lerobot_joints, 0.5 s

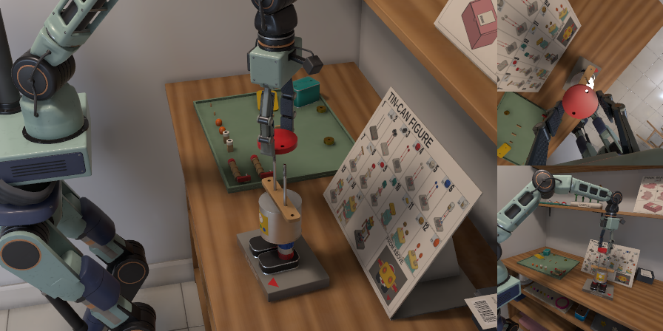R joints 25 36 -27 64 16 84 -13, 471 -375 305, 0 1 -100, -60 -80 0, 74. Torso joints 345. Base. Camera 222 -1551 1012, 14 83 -54, 98 -18 -4
{"j1.pos": 25.1, "j2.pos": 35.9, "j3.pos": -27.4, "j4.pos": 64.2, "j5.pos": 15.9, "j6.pos": 83.7, "j7.pos": -12.6, "grip.pos": 54, "t1.pos": 344.5, "forward.pos": 0.0, "left.pos": 0.0, "turn_left.pos": 0.0}

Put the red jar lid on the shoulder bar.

{"j1.pos": 26.3, "j2.pos": 37.3, "j3.pos": -27.2, "j4.pos": 63.3, "j5.pos": 16.3, "j6.pos": 82.9, "j7.pos": -13.5, "grip.pos": 47, "t1.pos": 344.4, "forward.pos": -0.1, "left.pos": 0.1, "turn_left.pos": 0.0}
